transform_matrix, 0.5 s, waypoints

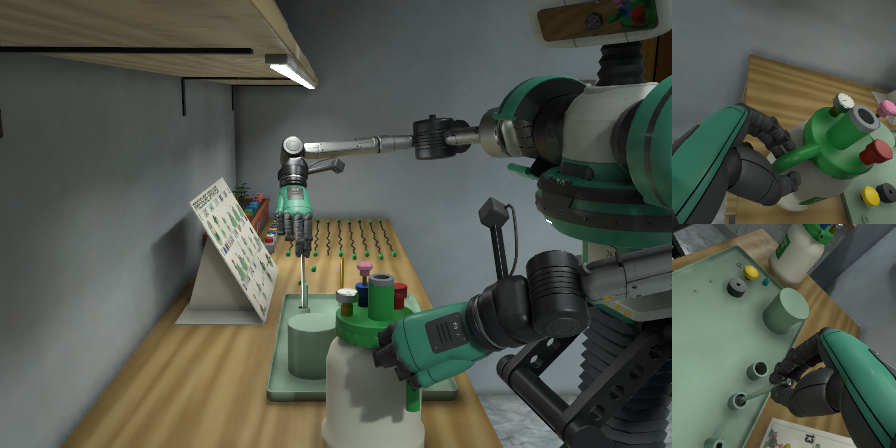R 473 -386 161, 0 0 -100, 5 100 0, 0, tips 15 40 125, 24 54 126, 6 53 125, -10 40 62, -22 39 56. L 411 195 180, -10 -81 -58, -99 -1 17, 21, tips 15 -29 124, 24 -65 126, 6 -65 126, -10 -40 66, -22 -39 59. Base. Camera 622 859 474, -17 -96 -20, -98 17 1
right matrix: -0.999 0.049 -0.001 0.473 0.049 0.999 0.002 -0.386 0.001 0.002 -1.000 0.161; gripper: 0.000; thumb: 0.015 0.040 0.125; index: 0.024 0.054 0.126; middle: 0.006 0.053 0.125; ring: -0.010 0.040 0.062; little: -0.022 0.039 0.056
left matrix: 0.141 -0.985 -0.095 0.411 -0.586 -0.005 -0.810 0.195 0.798 0.170 -0.578 0.180; gripper: 0.021; thumb: 0.015 -0.029 0.124; index: 0.024 -0.065 0.126; middle: 0.006 -0.065 0.126; ring: -0.010 -0.040 0.066; little: -0.022 -0.039 0.059
base: 0.000 0.000 0.000

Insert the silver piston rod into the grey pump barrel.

right matrix: -0.995 0.101 -0.008 0.452 0.101 0.995 -0.001 -0.334 0.008 -0.002 -1.000 0.229; thumb: 0.016 0.045 0.123; index: 0.023 0.050 0.125; middle: 0.006 0.051 0.125; ring: -0.010 0.041 0.061; little: -0.021 0.040 0.055
left matrix: 0.141 -0.985 -0.095 0.410 -0.586 -0.005 -0.810 0.195 0.798 0.170 -0.578 0.180; gripper: 0.020; thumb: 0.014 -0.029 0.124; middle: 0.005 -0.064 0.125; ring: -0.010 -0.040 0.065; little: -0.021 -0.039 0.060
